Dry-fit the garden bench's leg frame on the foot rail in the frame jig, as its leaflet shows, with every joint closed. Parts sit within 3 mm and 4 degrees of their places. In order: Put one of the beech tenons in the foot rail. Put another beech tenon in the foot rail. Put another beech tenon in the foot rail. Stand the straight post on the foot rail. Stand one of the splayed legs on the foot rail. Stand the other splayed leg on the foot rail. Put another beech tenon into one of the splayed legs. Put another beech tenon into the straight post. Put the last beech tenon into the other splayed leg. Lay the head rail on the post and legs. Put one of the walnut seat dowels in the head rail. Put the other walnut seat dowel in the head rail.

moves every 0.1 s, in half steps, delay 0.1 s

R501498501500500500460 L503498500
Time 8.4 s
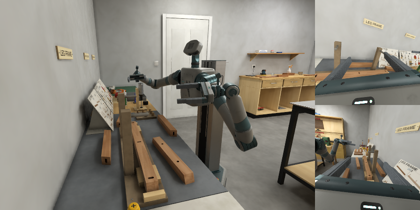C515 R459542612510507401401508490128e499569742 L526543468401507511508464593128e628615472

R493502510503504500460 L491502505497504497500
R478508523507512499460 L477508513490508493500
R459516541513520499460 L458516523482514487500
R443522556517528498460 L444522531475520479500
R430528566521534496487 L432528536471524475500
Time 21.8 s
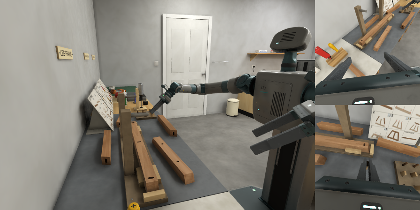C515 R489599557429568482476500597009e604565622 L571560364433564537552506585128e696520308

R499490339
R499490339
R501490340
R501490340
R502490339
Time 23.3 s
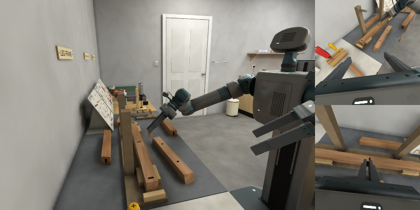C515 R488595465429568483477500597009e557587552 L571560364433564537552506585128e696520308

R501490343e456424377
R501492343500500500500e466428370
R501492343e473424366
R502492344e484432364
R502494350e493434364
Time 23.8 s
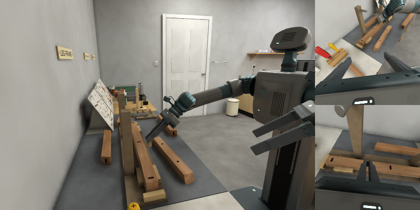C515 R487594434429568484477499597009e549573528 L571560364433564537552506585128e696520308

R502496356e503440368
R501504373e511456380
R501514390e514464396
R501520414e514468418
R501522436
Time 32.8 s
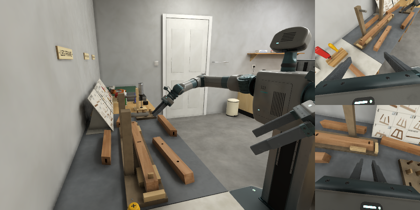C515 R493602556429568483476500597034e604547625 L571560364433564537552506585128e696520308

R494502663
R494502663
R494502663
R494502660
R494502660
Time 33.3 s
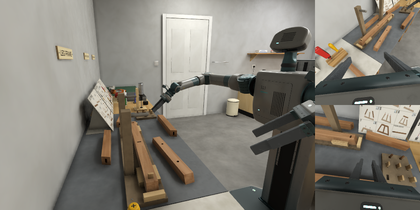C515 R491603587429568482476500597034e617542630 L571560364433564537552506585128e696520308

R494502657
R491504648
R488510630
R481514611
R476516586
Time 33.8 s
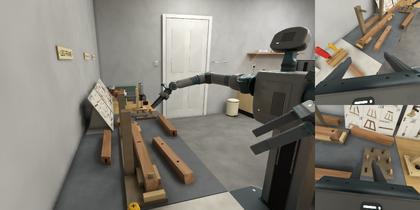C515 R490604616429568482476500597034e621541632 L571560364433564537552506585128e696520308

R478514564
R485510539
hold
hold
R500498503
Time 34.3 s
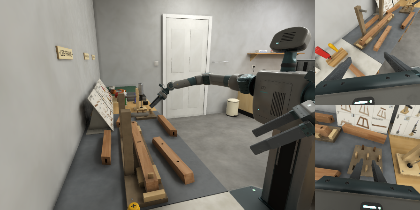C515 R486607628429568482476500597034e617543630 L571560364433564537552506585128e696520308

hold
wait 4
R503496497
hold
R503496497
hold
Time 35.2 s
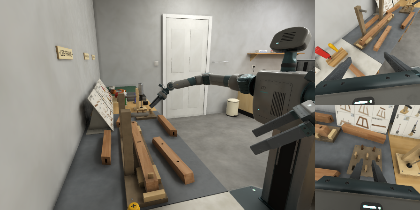C515 R486607628429568483476500597034e616543630 L571560364433564537552506585128e696520308

hold
R501516499
R501532499500500500488
R503548497
R501548499
R501542499
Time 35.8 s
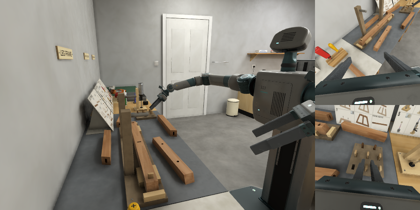C515 R486612628429568482476500597022e616544630 L571560364433564537552506585128e696520308

R501534499
R501522499
hold
hold
R503498500500502500478
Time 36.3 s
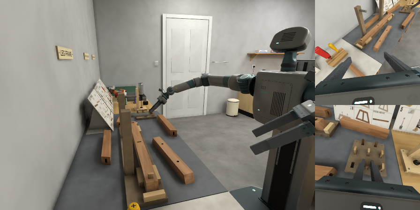C515 R485618628429568482476500597022e614545629 L571560364433564537552506585128e696520308

hold
hold
hold
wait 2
R502468496
R500438489
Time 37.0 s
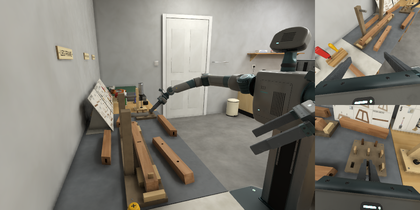C515 R486618628429568483477500597009e614545629 L571560364433564537552506585128e696520308

R498410463
R495402431500498500500
R490414396
R488434371
R486458354
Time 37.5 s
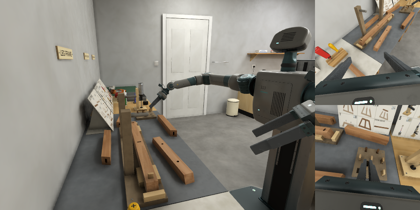C515 R485604620429568483477500597009e617543630 L571560364433564537552506585128e696520308

R485470347
R485480344
R485484341
R485488341
R485488341
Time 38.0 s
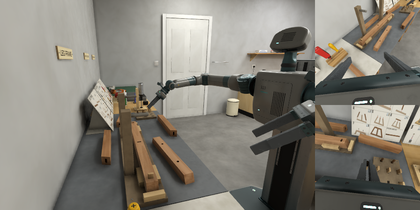C515 R482599591429568483476500597009e611544628 L571560364433564537552506585128e696520308

R485488341e426524462
R485488341e419524455
R485488341e412522448
R485488341e407524439
R485488341e407526434
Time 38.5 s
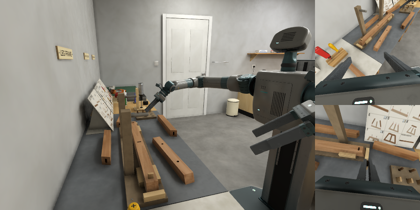C515 R478597561429568483476500597009e597549621 L571560364433564537552506585128e696520308

R486488343e406528426
R486488343e403524418
R486488343e402526408
R485488341e403522399
R485490341e406518394
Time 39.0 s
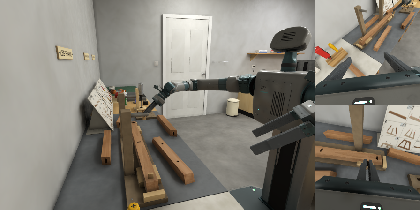C515 R475595531429568483476500597009e579554607 L571560364433564537552506585128e696520308

R484490342
R485490344
R486490348
R487494355
R490502372e442512392
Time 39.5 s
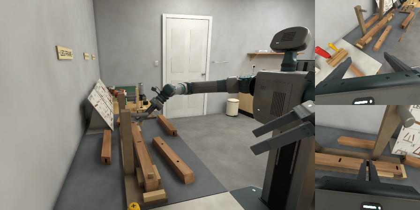C515 R472594501429569483476500597009e562557586 L571560364433564537552506585128e696520308

R491512391e455512405
R494518415e467512424
R496520435
R498516460
hold
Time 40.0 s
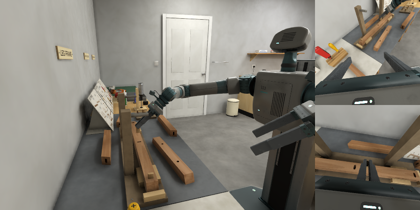C515 R470596480429568483477500597009e553559569 L571560364433564537552506585128e696520308

hold
hold
R501498501
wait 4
R501498504
R500498506
hold
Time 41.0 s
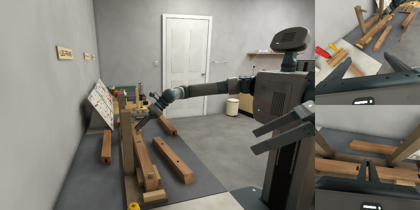C515 R470597477429568483476500597009e552560566 L571560364433564537552506585128e696520308

hold
hold
hold
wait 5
R508502482
R513508461
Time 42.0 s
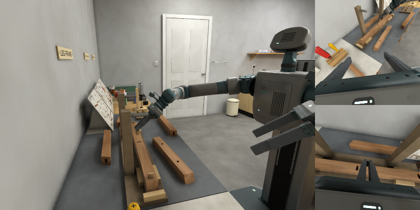C515 R469597478429568483476500597009e553560567 L571560364433564537552506585128e696520308

R517514445
R516518444
R513522458
R508524473
R505518487
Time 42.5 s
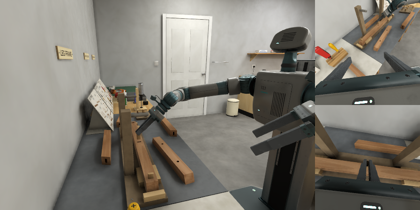C515 R472601469429568483476500597009e551562560 L571560364433564537552506585128e696520308

hold
hold
hold
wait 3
R503500503
R503504503
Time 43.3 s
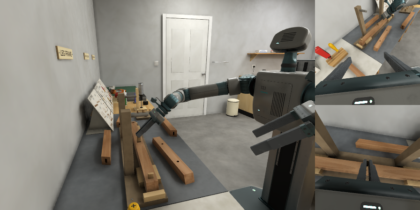C515 R472603467429568483476500597009e551564558 L571560364433564537552506585128e696520308

R503508503
R501512501
R500514503
R501514501
R501514501
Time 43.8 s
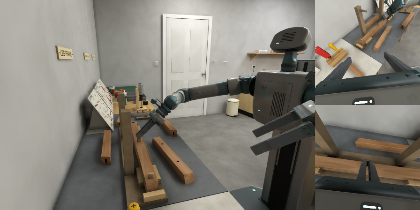C515 R472605467429568483476500597009e551565558 L571560364433564537552506585128e696520308

R501514501
R501514501
R501514501
R501514501
R503514503500500500517
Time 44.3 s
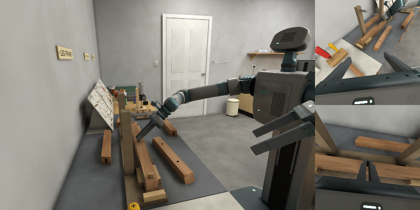C515 R472608467429568483476500597009e551567558 L571560364433564537552506585128e696520308

hold
hold
hold
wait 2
R514472506e498484507
R532446514e498468518
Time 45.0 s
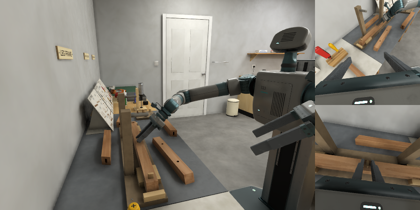C515 R472610468429568483476500597026e551568558 L571560364433564537552506585128e696520308

R550424538
R559422568
R552440605
R538464631499500499508
R524486651
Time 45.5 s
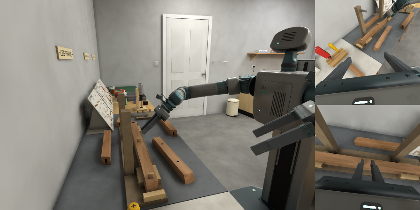C515 R480598475429568483476500597026e553562568 L571560364433564537552506585128e696520308

R512498659e572482632
R508504660e578480627
R506506661e584478621
R506506661e590478616
R505506663e593478608
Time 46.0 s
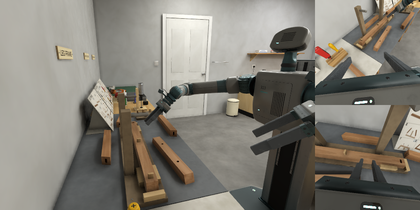C515 R483597504429568483476500597034e567558593 L571560364433564537552506585128e696520308

R506506661e596472602
R505506660
R505506660
R505504660
R505506660
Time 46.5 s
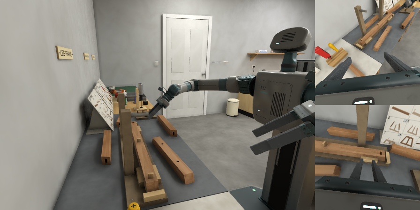C515 R483599534429568482476500597034e585553612 L571560364433564537552506585128e696520308

R505504660501500501500
R505506660
R505504660
R505506663
R505504663
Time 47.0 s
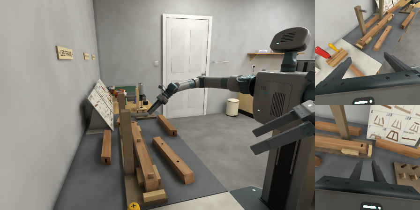C515 R484601565429568483476500597034e602548624 L571560364433564537552506585128e696520308

R505504663
R505504660
R505504660
R505504660
R505504660
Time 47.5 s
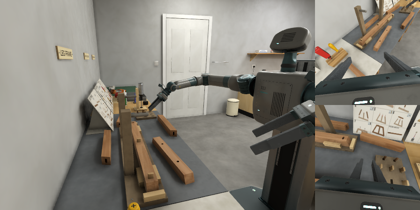C515 R484602595429568482476500597034e614544629 L571560364433564537552506585128e696520308

R505504660
R504504656
R501506647
R495510629
R488514610
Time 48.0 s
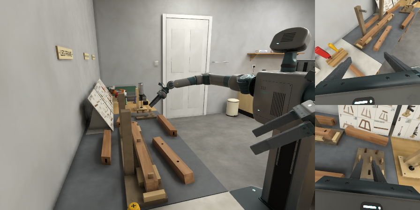C515 R485604625429568482476500597034e617543630 L571560364433564537552506585128e696520308

R485516586
R483516563e455516484
R487512539
hold
hold
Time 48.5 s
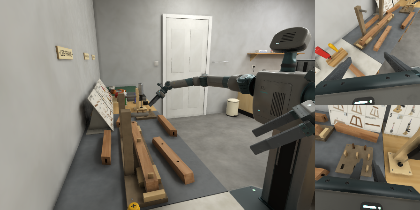C515 R482607642429568482476501597034e610546627 L571559364433564537552506585128e696520308

hold
hold
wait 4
R503496497
hold
hold
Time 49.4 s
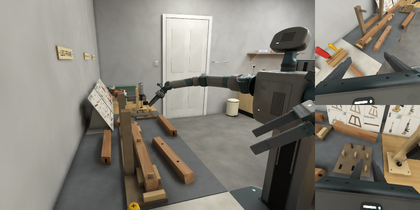C515 R482607643429568483476500597034e609546627 L571560364433564537552506585128e696520308

hold
R501514499
R503530497500500500488
R503544497
R503546497
R504542499
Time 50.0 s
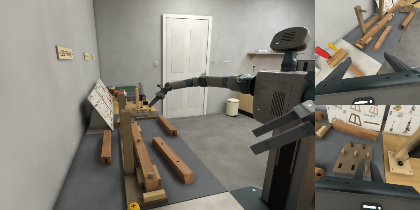C515 R482611642429568482476500597022e608547627 L571560364433564537552506585128e696520308

R504532499
R504520499
hold
hold
R503500500500500500478
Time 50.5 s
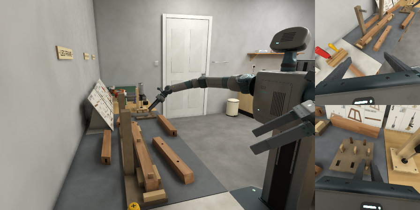C515 R482617642429568482476500597022e608549626 L571560364433564537552506585128e696520308

hold
hold
R501498499
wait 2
R502470496
R503440492
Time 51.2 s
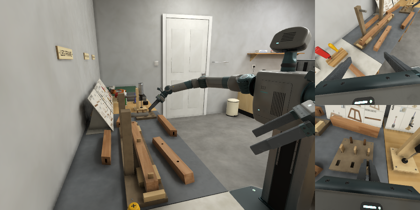C515 R482618642429568482476500597009e607549626 L571560364433564537552506585128e696520308

R507408472
R510394444
R507406411
R499424385
R486446368
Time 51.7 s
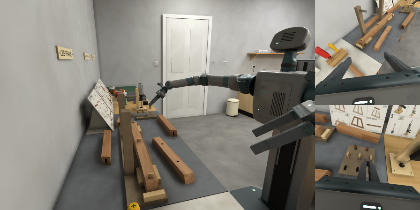C515 R483604636429568483476500597009e613544629 L571559364433564537552506585128e696520308

R472462359
R462474357
R455480356
R451486357
R448490357
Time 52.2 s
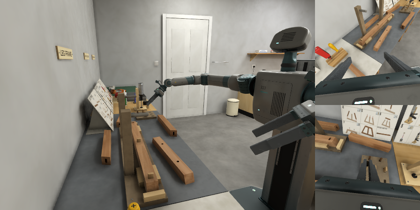C515 R477597610429568483476500597009e610544628 L571560364433564537552506585128e696520308

R443492358e421518459
R442492360e415514454
R442492360
R442494362
R443496370
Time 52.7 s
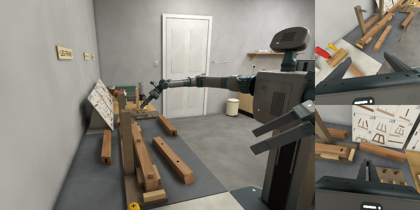C515 R467596583429568483476500597009e596547620 L571560364433564537552506585128e696520308

R443498378
R447502394
R450506409
R457508428
R465508445
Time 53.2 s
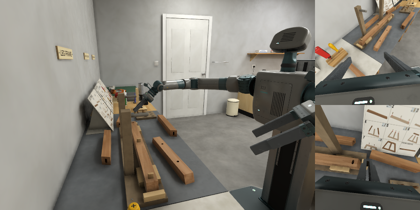C515 R456596561429569483476500597009e581551609 L571560364433564537552506585128e696520308

R478504465
hold
hold
hold
R501498499
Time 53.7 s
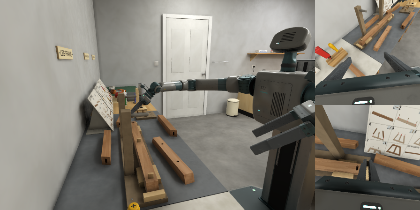C515 R451597554429568483476500597009e575552604 L571560364433564537552506585128e696520308

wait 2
R508502479
R511506459
R516512444
R514516442
R513522455
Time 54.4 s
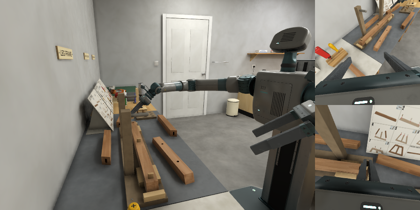C515 R452598549429568483476500597009e574553603 L571560364433564537552506585128e696520308

R509524472
R506518486
hold
hold
hold
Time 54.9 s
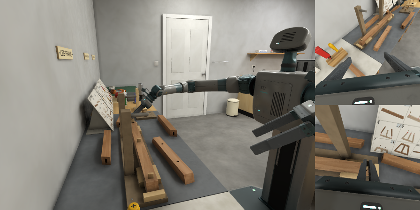C515 R453602543429568483476500597009e573555601 L571560364433564537552506585128e696520308

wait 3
R501498501
hold
hold
R501500501
hold
R501504501
R501508501
R501510501
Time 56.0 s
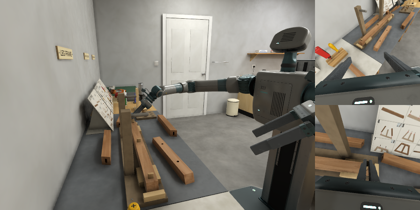C515 R453603543429568483476500597009e573555601 L571560364433564537552506585128e696520308

R501512501
R503498500
hold
hold
hold
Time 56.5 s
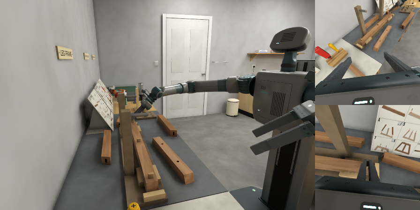C515 R453604543429568483476500597009e573556601 L571560364433564537552506585128e696520308

hold
hold
R500494503
R498480513
R495464524
R493460539
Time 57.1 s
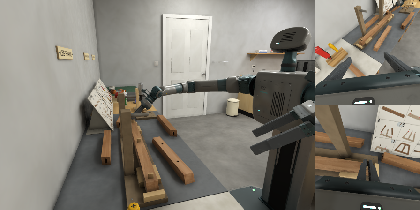C515 R453603544429568483476500597009e573556601 L571560364433564537552506585128e696520308

R490466548
R491478549
R490484545
R493490531
hold
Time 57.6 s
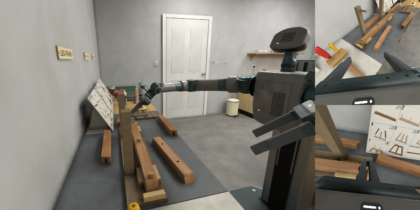C515 R451598552429568483476500597009e575553603 L571560364433564537552506585128e696520308

hold
hold
hold
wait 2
R509502480
R514506459
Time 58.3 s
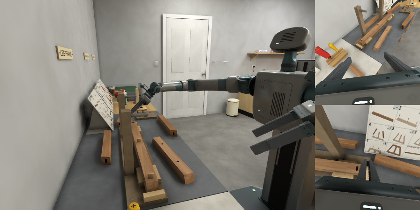C515 R451597554429568483476500597009e575553603 L571560364433564537552506585128e696520308

R517512445
R516516444
R514522457
R511524471
R508518485
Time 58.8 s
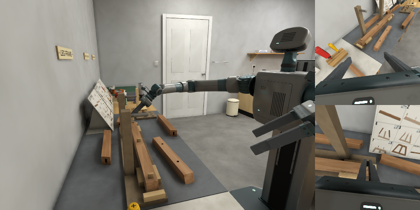C515 R453600545429568483476500597009e574555602 L571560364433564537552506585128e696520308

hold
R501502499
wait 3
R500500500
hold
R501506499
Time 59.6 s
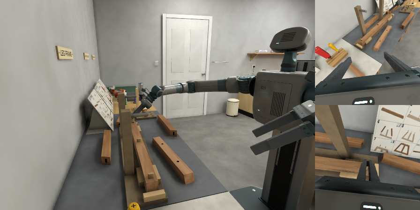C515 R453603544429568483476500597009e573556601 L571560364433564537552506585128e696520308

R503508500
R503512500
R503514500
R501514501
R501518501
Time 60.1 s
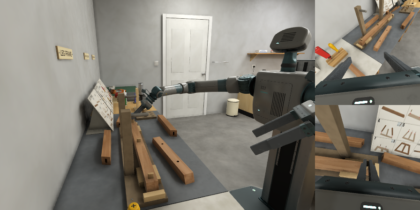C515 R453604543429568483476500597009e573557601 L571560364433564537552506585128e696520308

R500516500
R503514500
R503514500
R501514501
R501512501500500500517e497498497
